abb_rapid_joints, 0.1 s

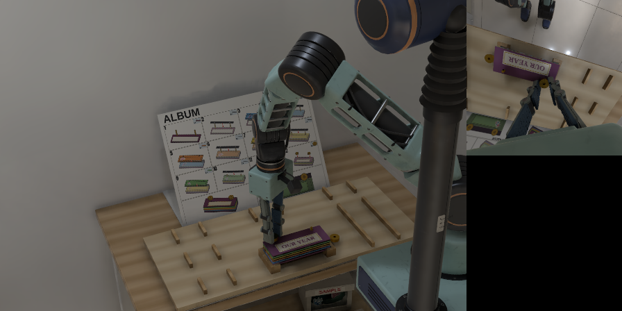R joints -62 44 -42 115 47 40 -42, 415 208 92, -1 0 -100, -53 85 1, 21. Torso joints 410. Base. Camera -927 765 1214, 80 -28 -53, -36 -93 -5
MoveAbsJ [-62.1,44.1,-42.2,114.6,46.7,40.4,-42.1], vmax, fine, tool0;
g_MoveTo 21.5;
Set_torso [409.6];
Set_base [0.0,0.0,0.0];

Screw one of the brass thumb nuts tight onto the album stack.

MoveAbsJ [-66.4,47.5,-48.1,114.7,52.9,43.6,-18.8], vmax, fine, tool0;
g_MoveTo 15.8;
Set_base [-0.2,-0.1,0.0];
